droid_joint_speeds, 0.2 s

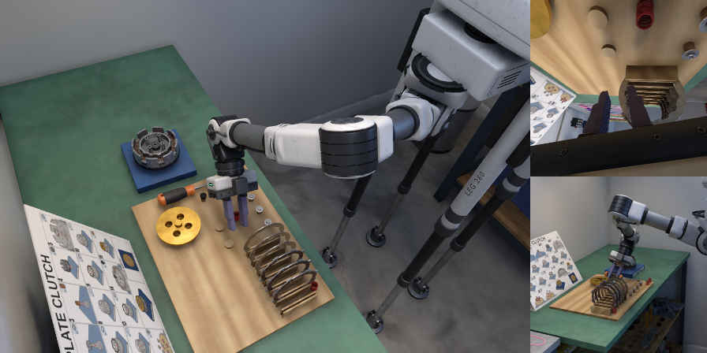R joints -22 112 119 113 93 96 -3, 684 -49 95, 17 65 -74, -97 -3 -25, 25. Torso joints 672. Base. Camera 932 410 933, -35 -52 -78, -87 49 7

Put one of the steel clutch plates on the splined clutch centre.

[-0.13, 0.00, 0.12, 0.10, 0.15, -0.09, 0.07, 0.78, 0.000, 0.000, 0.000, 0.00]
